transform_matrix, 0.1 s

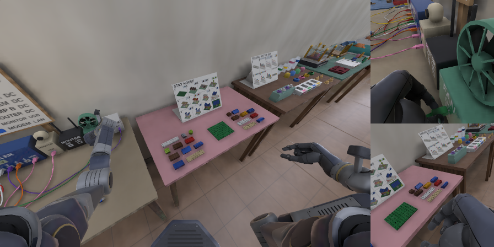R 360 -381 259, 45 56 -69, 78 -62 0, 9, tips 15 29 124, 15 64 126, 6 43 74, -10 40 66, -21 39 59. L 595 565 43, 45 30 -84, 55 -84 0, 2, tips 17 -34 125, 16 -57 125, 7 -45 62, -10 -43 55, -22 -42 50. Base. Head 0 46. Camera 113 0 671, 70 0 -72, 0 -100 0
right matrix: 0.433 0.781 0.451 0.360 0.541 -0.625 0.563 -0.381 0.721 0.000 -0.693 0.259; gripper: 0.009; thumb: 0.015 0.029 0.124; index: 0.015 0.064 0.126; middle: 0.006 0.043 0.074; ring: -0.010 0.040 0.066; little: -0.021 0.039 0.059
left matrix: 0.703 0.547 0.454 0.595 0.459 -0.837 0.298 0.565 0.543 -0.001 -0.840 0.043; gripper: 0.002; thumb: 0.017 -0.034 0.125; index: 0.016 -0.057 0.125; middle: 0.007 -0.045 0.062; ring: -0.010 -0.043 0.055; little: -0.022 -0.042 0.050
base: 0.000 0.000 0.000
head: -0.001 0.799

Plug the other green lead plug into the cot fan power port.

right matrix: 0.433 0.781 0.451 0.359 0.541 -0.625 0.563 -0.381 0.721 0.001 -0.693 0.259; gripper: 0.010; thumb: 0.016 0.029 0.124
left matrix: 0.702 0.549 0.453 0.595 0.460 -0.836 0.299 0.565 0.543 -0.001 -0.840 0.043; gripper: 0.004; thumb: 0.017 -0.031 0.125; index: 0.016 -0.059 0.126; ring: -0.010 -0.042 0.056; little: -0.021 -0.041 0.051
